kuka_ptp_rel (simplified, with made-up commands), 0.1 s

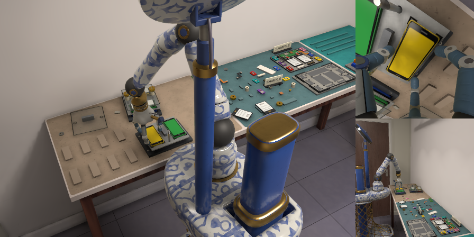R joints 14 26 40 127 -34 42 -31, 388 95 59, -2 -12 -99, 13 98 -13, 79, tips 0 -48 147, 41 24 146, -42 24 147. Torso joints 550. Base. Camera -598 571 1046, 65 -41 -64, -56 -83 -4

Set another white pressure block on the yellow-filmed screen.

PTP_REL {A1 0.29, A2 -0.41, A3 0.35, A4 -0.07, A5 0.48, A6 0.36, A7 -0.41}
GRIP(79.3)
